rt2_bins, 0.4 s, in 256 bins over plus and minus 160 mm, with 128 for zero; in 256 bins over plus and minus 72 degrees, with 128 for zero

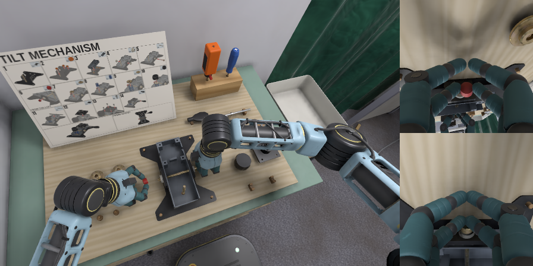R 447 24 47, 0 0 -100, -100 0 0, 0, tips 19 -6 130, 19 7 130, -19 5 130, -19 -8 131. L 446 234 54, 21 -41 -89, 98 14 17, 1, tips 19 10 129, 19 -8 128, -19 -14 130, -19 15 130. Base. Camera 253 182 692, 42 -25 -87, -33 -94 11

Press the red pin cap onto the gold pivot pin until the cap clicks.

0 128 128 128 128 128 128 254 128 127 128 128 128 128 128 128 128 128 128 128 128 113 118 129 127 124 252 128 128 128 128 128 128 128 128 128 128 128 128 128 128 128
